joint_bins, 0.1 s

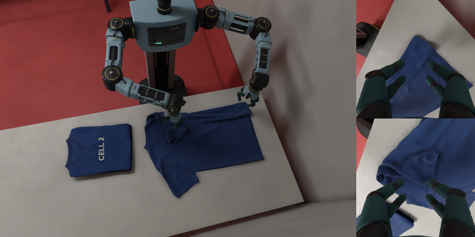R joints 89 19 -95 82 88 -86 26, 510 -54 145, 2 -5 -100, 80 60 -1, 42, tips 19 -29 131, 19 29 131, -19 29 131, -19 -29 131. L joints 77 73 -81 97 -94 88 61, 468 389 144, 0 -1 -100, 80 59 -1, 42, tips 19 29 131, 19 -29 131, -19 -29 131, -19 29 131. Torso joints 711. Base. Camera 966 -187 1362, -36 13 -93, 22 97 5

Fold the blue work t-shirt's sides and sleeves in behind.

124 126 127 121 126 133 136 95 128 128 128 128 128 128 128 128 128 128 128 128 131 126 119 123 128 122 112 96 128 128 128 128 128 128 128 128 128 128 128 128 128 128 128 128
